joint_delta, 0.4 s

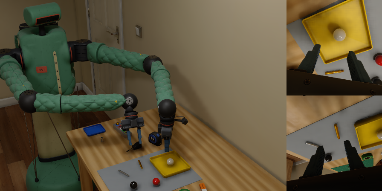R joints 85 -5 -89 68 53 -84 -98, 906 302 97, 53 -7 -85, 12 99 0, 40. L joints 91 39 -93 59 -89 88 80, 1010 432 108, 1 1 -100, 87 -50 0, 54. Torso joints 586. Camera 2347 -206 1117, -84 32 -44, 37 93 -2

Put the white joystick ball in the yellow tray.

R510509510530508475510500 L513510504523503517513500
